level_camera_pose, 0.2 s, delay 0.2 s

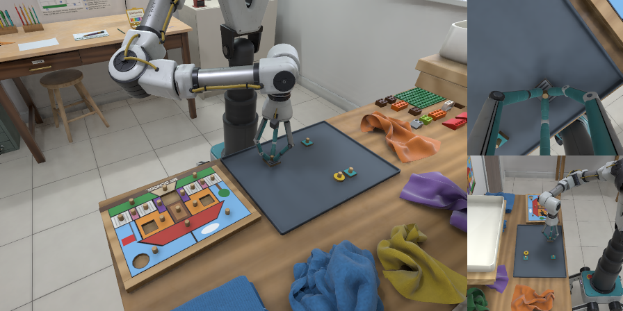R 114 541 651, 0 100 0, -73 0 68, 11, tips 0 -12 199, 11 6 200, -10 6 200. Base. Camera 1288, -1 64 77, 100 1 0
R529635413500600500427500568011t500500500i500500500m500500500 B500500500

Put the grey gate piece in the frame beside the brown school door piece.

R528636413500600500427500568000t500516494i480489491m519488491
